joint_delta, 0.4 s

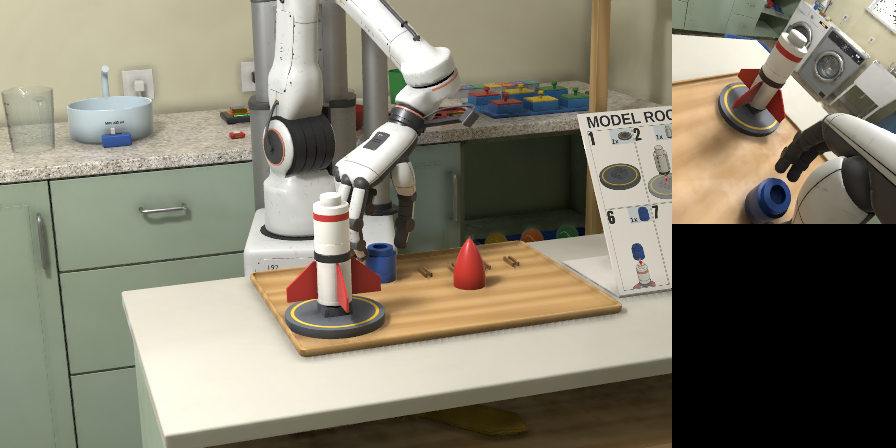R joints -37 -2 124 -63 78 90, 469 146 68, 0 1 -100, 57 -82 -1, 64, tips 21 24 177, 33 109 178, 9 109 178, -14 57 94, -30 55 85. Torso joints 368. Base. Camera 2207 110 602, -96 -2 -28, -1 100 -3

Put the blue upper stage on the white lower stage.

R500524522500456550499t500500500i500500500m500500500r500500500l500500500 B500500500
